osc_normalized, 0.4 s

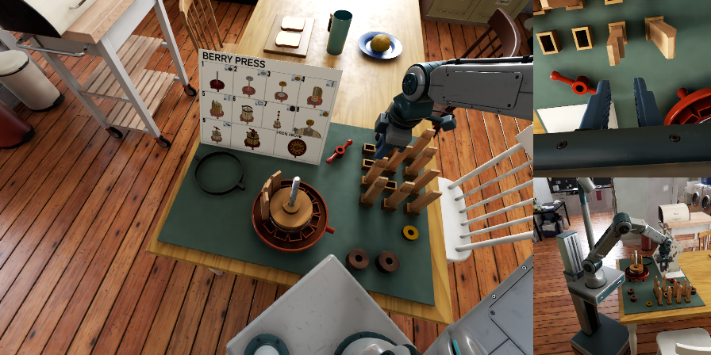R 444 331 201, -1 2 -100, -80 -60 0, 24. Base. Head 52 61. Camera -36 202 763, 30 38 -87, 79 -61 0

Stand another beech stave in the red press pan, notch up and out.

[0.102, -0.080, -0.071, -0.007, -0.006, 0.037, 0.57, 0.000, 0.000, 0.000, 0.000, 0.000]
